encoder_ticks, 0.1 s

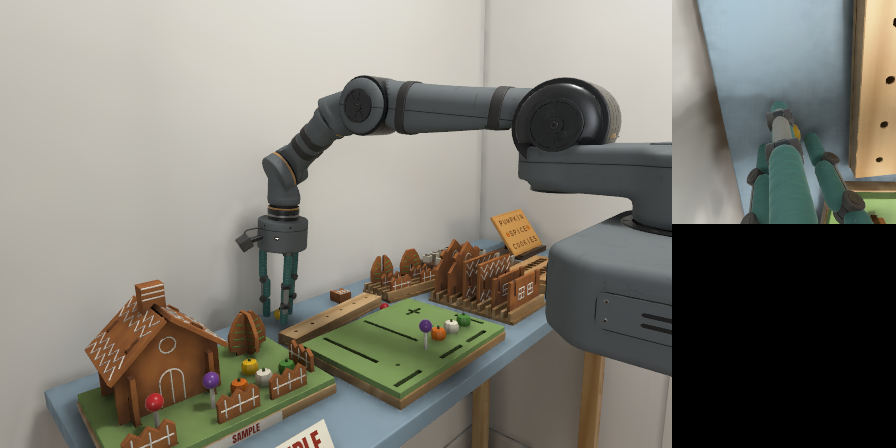R joints 10 -18 75 50 -12 59 39, 730 60 25, 8 6 -100, -76 -65 -10, 40. Torso joints 855. Base. Camera -9 572 381, 72 -66 -19, -68 -73 -4
2162,1843,2899,2617,1912,2719,2497,40,855,0,0,2048

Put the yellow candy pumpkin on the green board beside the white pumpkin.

2162,1845,2900,2615,1911,2720,2495,18,855,0,0,2048
